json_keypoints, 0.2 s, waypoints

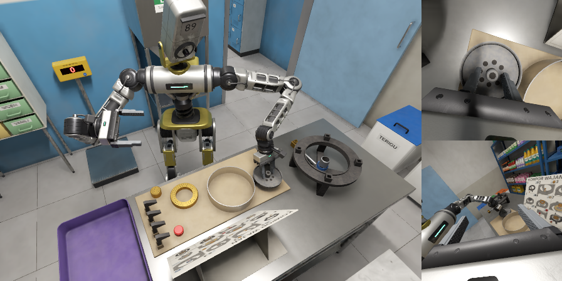R 410 -118 402, -6 99 -10, 96 3 -28, 110. L 366 394 59, 30 15 -94, 47 -88 1, 46. Base. Camera 1018 111 946, -70 2 -71, 4 100 -1
{"right": {"points": [416.9, -237.0, 413.8, 347.8, -119.5, 420.4, 472.5, -116.0, 384.0]}, "left": {"points": [330.1, 375.1, 171.5, 381.7, 364.7, 58.8, 350.7, 422.7, 58.4]}, "base": [0.0, 0.0, 0.000]}

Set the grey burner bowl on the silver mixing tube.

{"right": {"points": [417.0, -237.0, 413.4, 347.9, -119.4, 420.0, 472.7, -116.0, 383.5]}, "left": {"points": [330.8, 374.7, 171.2, 370.7, 384.4, 58.0, 361.1, 401.9, 57.8]}}
